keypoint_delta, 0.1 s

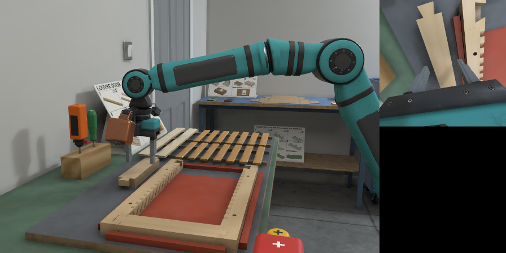R -147 312 1058, 0 100 -1, 96 0 -27, 66. Camera 387, 0 20 98, 100 0 0

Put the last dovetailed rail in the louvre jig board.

R499503504499500498500501501
